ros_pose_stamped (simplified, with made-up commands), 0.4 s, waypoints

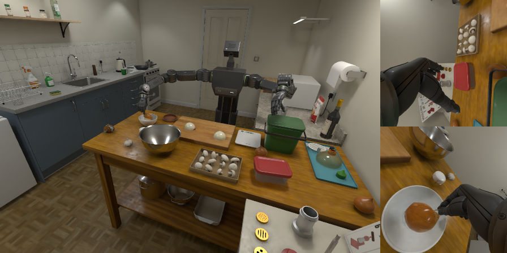R 577 -556 105, 0 0 -100, 97 25 0, 0, tips 10 36 105, 16 42 105, 5 38 53, -9 36 47, -18 35 43. L 629 389 304, 31 37 -88, -79 61 -2, 81, tips 12 12 102, 18 -89 104, 4 -92 104, -11 -92 101, -23 -87 86. Base. Camera 1723 242 693, -84 -30 -46, -35 94 3
right_pose: {position: {x: 0.5768, y: -0.5559, z: 0.1049}, orientation: {x: -0.610, y: -0.792, z: 0.001, w: 0.000}}
right_gripper: {position: 0.0000}
right_thumb: {thumb_x: 0.0099, thumb_y: 0.0365, thumb_z: 0.1051}
right_index: {index_x: 0.0160, index_y: 0.0423, index_z: 0.1054}
right_middle: {middle_x: 0.0055, middle_y: 0.0380, middle_z: 0.0529}
right_ring: {ring_x: -0.0089, ring_y: 0.0362, ring_z: 0.0469}
right_little: {little_x: -0.0183, little_y: 0.0347, little_z: 0.0431}
left_pose: {position: {x: 0.6293, y: 0.3886, z: 0.3044}, orientation: {x: -0.431, y: 0.868, z: 0.098, w: 0.226}}
left_gripper: {position: 0.0806}
left_thumb: {thumb_x: 0.0122, thumb_y: 0.0125, thumb_z: 0.1021}
left_index: {index_x: 0.0180, index_y: -0.0888, index_z: 0.1043}
left_middle: {middle_x: 0.0035, middle_y: -0.0918, middle_z: 0.1044}
left_ring: {ring_x: -0.0108, ring_y: -0.0921, ring_z: 0.1013}
left_little: {little_x: -0.0227, little_y: -0.0873, little_z: 0.0860}
base: {forward: 0.0000, left: 0.0000, turn_left: 0.000}

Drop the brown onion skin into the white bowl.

right_pose: {position: {x: 0.5769, y: -0.5559, z: 0.1048}, orientation: {x: -0.611, y: -0.792, z: 0.001, w: 0.000}}
right_thumb: {thumb_x: 0.0141, thumb_y: 0.0517, thumb_z: 0.1000}
right_index: {index_x: 0.0164, index_y: 0.0274, index_z: 0.0996}
right_middle: {middle_x: 0.0055, middle_y: 0.0379, middle_z: 0.0528}
right_ring: {ring_x: -0.0091, ring_y: 0.0364, ring_z: 0.0465}
right_little: {little_x: -0.0176, little_y: 0.0339, little_z: 0.0438}
left_pose: {position: {x: 0.5904, y: 0.5443, z: 0.2728}, orientation: {x: -0.540, y: 0.820, z: 0.099, w: 0.161}}
left_index: {index_x: 0.0181, index_y: -0.0915, index_z: 0.1028}
left_middle: {middle_x: 0.0036, middle_y: -0.0920, middle_z: 0.1044}
left_ring: {ring_x: -0.0108, ring_y: -0.0922, ring_z: 0.1012}
left_little: {little_x: -0.0231, little_y: -0.0894, little_z: 0.0845}
